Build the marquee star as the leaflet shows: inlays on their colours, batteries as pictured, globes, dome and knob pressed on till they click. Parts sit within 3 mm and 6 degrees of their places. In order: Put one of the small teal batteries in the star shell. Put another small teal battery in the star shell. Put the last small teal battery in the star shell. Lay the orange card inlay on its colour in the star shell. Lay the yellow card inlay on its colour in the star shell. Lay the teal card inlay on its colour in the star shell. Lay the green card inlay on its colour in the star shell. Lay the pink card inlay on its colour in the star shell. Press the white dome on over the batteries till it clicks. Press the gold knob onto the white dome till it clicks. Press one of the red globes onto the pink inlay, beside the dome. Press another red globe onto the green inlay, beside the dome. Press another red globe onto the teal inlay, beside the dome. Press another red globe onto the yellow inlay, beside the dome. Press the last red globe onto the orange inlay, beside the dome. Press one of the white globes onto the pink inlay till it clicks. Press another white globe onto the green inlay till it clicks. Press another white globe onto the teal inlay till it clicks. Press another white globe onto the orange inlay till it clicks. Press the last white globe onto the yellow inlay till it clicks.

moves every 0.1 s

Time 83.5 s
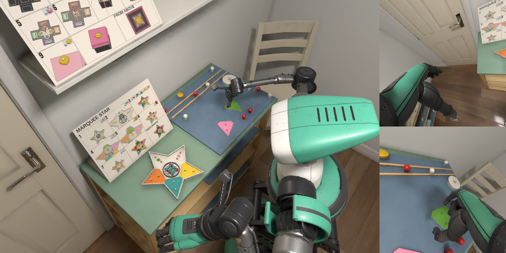C551 R542771508499600497503503600043t515507620i515587621m506543574r490541566l479539560e628726496 L488684304500600500600500493096t515512623i521394624m504394625r487393622l472396602e540701258

R524509522501509499500
R516512514500506499500
R506507507
R501503502
hold
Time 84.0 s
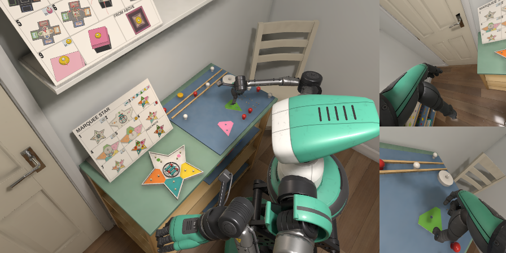C551 R551775516500600497515503599043t515507620i515587621m506543574r490541566l479539560e633728493 L487684304500600500600500493096t515512623i521394624m504394625r487393622l472396602e541701258

hold
R501506500501501500500
R501513500500502500500
R501520499
R500522499
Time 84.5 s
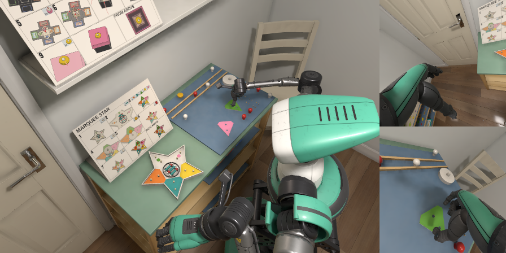C551 R551780516500600497516503599043t515507620i515587621m506543574r490541566l479539560e633727494 L488684304500600500600500493096t515512623i521394624m504394625r487393622l472396602e541701258

R500519500
R500513500
R500507500
hold
Ri501499500
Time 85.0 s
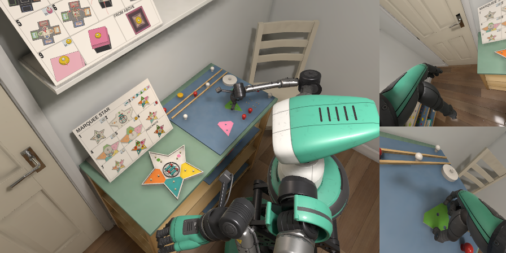C551 R551785516499600498516502599043t515507619i514587620m506543574r490541566l479539560e632726494 L488684303500600500600500493096t515512623i521394624m504394625r487393622l472396602e541701258

hold
Rt500501497
Rt500505492
hold
Rt500504497i501498500
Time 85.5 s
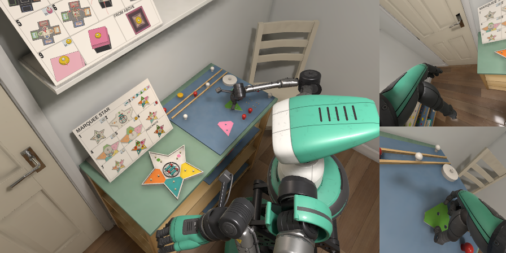C551 R551785516499600498516502599041t516510613i515589619m506543574r490541566l479539560e632726494 L488684303500600500600500493096t515512623i521394624m504394625r487393622l472396602e541701258

Rt500503503i501493500m500500499r500500499l500500499
Rt500505504i501490500m500500497r500500497l500500497
Rt500505502i501490499
R501503499499500500500t500506499m500500497r500500497l501500497
Rm500500497r500500497l501501498
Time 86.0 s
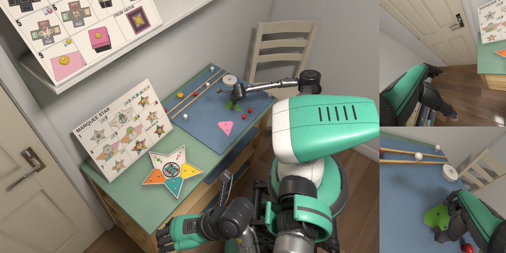C551 R551786516499600499516502599040t516510617i515587618m506543571r490541563l479539557e632726494 L488684304500600500600500493096t515512623i521394624m504394625r487393622l472396602e541701258

Rm500500497l500501498
Rm500500497r500500497l500500498
R500502501m500500497l500500498
R500499501
R500495500m500501498r499501498l500501499
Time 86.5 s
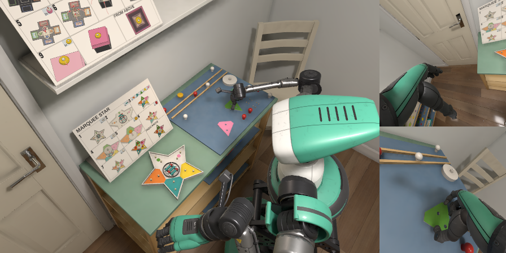C551 R551785516500600498516502599040t516511616i515587618m506544566r490540559l479540553e632726494 L488684304500600500600500493096t515512623i521394624m504394625r487393622l472396602e541701258

R498490499499499500500e501505499
R495485496500496500500
R486478490500489500500
R477473483500481500500
R468479476500473500500
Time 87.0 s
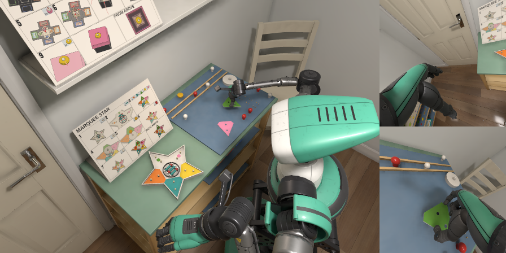C551 R545776512500600498501502600040t516511616i515587619m506545565r490541558l478541553e631727495 L488684304500600500600500493096t515512623i521394624m504394625r487393622l472396602e540701258

R461489470500467500500
R458496467499464500500
R458499466499464500500
R458500466500464500500
R459500466500464501500
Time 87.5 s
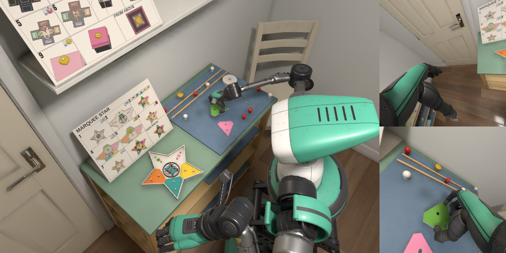C551 R524773495503600499441503581040t516511616i515587619m506545565r490541558l478541553e620721500 L488684304500600500600500493096t515512623i521394624m504394625r487393622l472396602e541701258

R460500465499464501500
R460500465499464501500
R460500464499463501500
R461500464499463501500
R461500463499464501500e460484502
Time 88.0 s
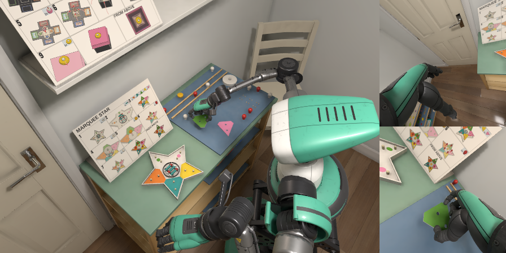C551 R502773477504600500404503526040t516511616i515587619m506545565r490541558l478541553e603715503 L488684304500600500600500493096t515512623i521394624m504394625r487393622l472396602e541701258

R462500463499464501500
R462499463499464501500
R463501462499464501500
R462501462499464501500
R463500462499465501500
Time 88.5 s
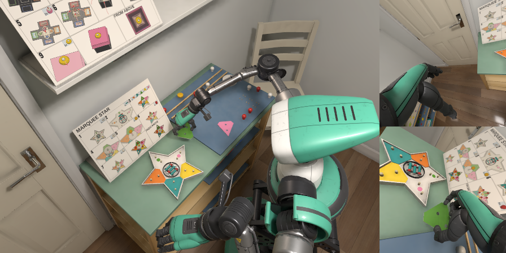C551 R484773459504600502406504467040t516511616i515587619m506545565r490541558l478541553e578709499 L488684304500600500600500493096t515512623i521394624m504394625r487393622l472396602e540701258

R463500461499465501500
R464500461500464501500e445507472
R464501460500464501500e444511465
R465501459499465501500e446515458
R469505461499467500500e450518452
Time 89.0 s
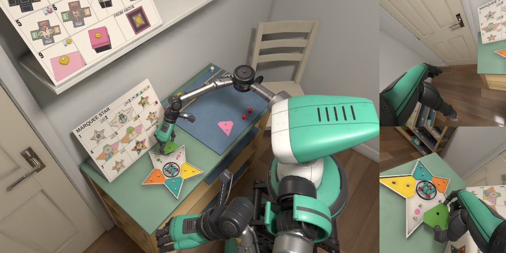C551 R464773438502600503446504416040t516511616i515587619m506545565r490541558l478541553e549713482 L488684304500600500600500493096t515512623i521394624m504394625r487393622l472396602e541701258

R473509466499471501500e457518449
R481513476499479501500
R488513486500487501500
R495508494501494501500
hold
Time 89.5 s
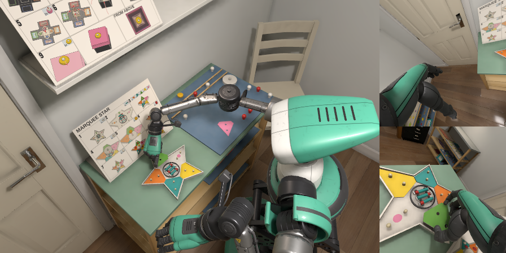C551 R453779424501600503484503401040t516511616i515587619m506545565r490541558l478541553e534720463 L487684304500600500600500493096t515512623i521394624m504394625r487393622l472396602e541701258

hold
R500500501
R501500501
R504500503 B502501502
R508500507500501500500 B506502506
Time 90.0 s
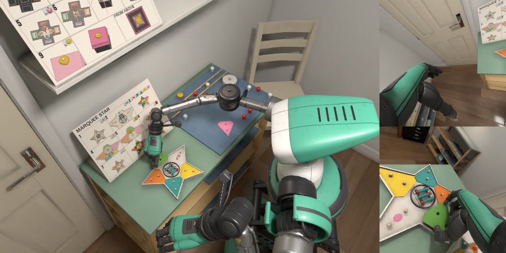C551 R454779424500600503484503401040t516511616i515587619m506545565r490541558l478541553e534720464 L487684304500600500600500493096t515512623i521394624m504394625r487393622l472396602e540701258

R511500510500502500500 B509503509
R512500511500502500500 B510503510
R512500510500502500500 B509503509
R510499507 B506502507
R506499504
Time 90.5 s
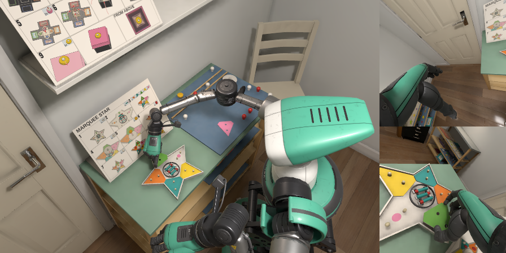C551 R453779424500600503484503401040t516511616i515587619m506545565r490541558l478541553e532720471 L484684300500600500600500497096t515512623i521394624m504394625r487393622l472396602e539701255

R503498501
hold
hold
hold
hold
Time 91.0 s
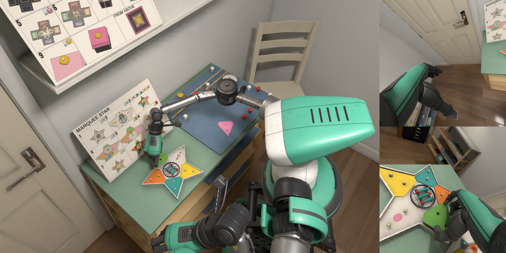C551 R453779424500600503484503401040t516511616i515587619m506545565r490541558l478541553e532720471 L485684299500600500600500497096t515512623i521394624m504394625r487393622l472396602e540701255

hold
hold
R500501501498500494500
R499503501496501489500
R498504501495501486500
